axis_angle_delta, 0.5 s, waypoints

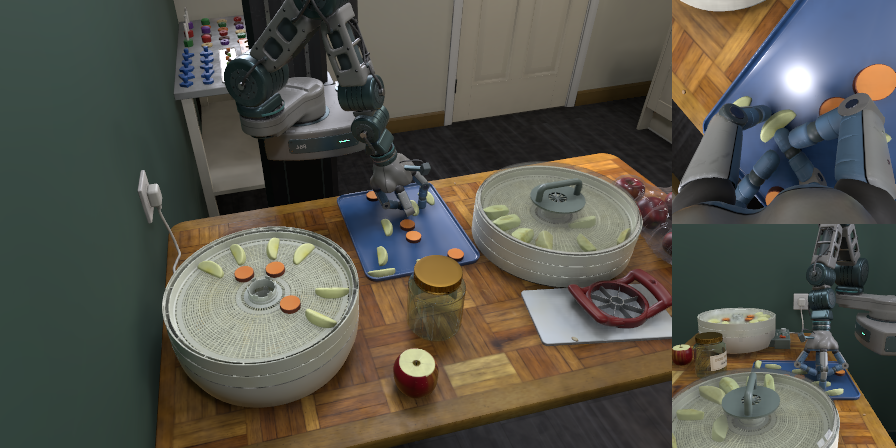R 335 216 11, 0 34 -94, 1 -94 -34, 14, tips 0 -37 162, 21 0 125, 0 -4 147, -21 0 125. Base. Camera 1352 -114 772, -79 12 -60, 18 98 -5

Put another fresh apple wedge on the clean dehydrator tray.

position: 0.0 0.0 1.0; rotation: -0.99 0.13 -0.05 0.3; gripper: 1.0; thumb: 0.0 0.4 -0.1; index: 0.0 0.0 0.0; middle: 0.0 0.0 -0.1; ring: 0.0 0.0 0.0
base: 0.0 0.0 0.0
